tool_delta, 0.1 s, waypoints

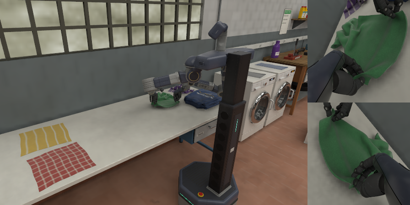R 223 766 1818, -1 100 0, -85 -1 52, 0, tips 17 45 122, 26 57 126, 4 56 125, -12 52 122, -28 53 110. L 11 765 1751, 0 100 1, -29 1 -96, 1, tips 17 -44 122, 21 -60 125, 4 -58 125, -13 -54 121, -28 -56 109. Base. Camera 1611, 0 40 92, 100 0 0

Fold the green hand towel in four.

R493503474500500496500t503526486i494482492m500491496r500499500l501499500 L499499480501500495499t503474486i499520492m500509496r500501500l500500500 B500500500
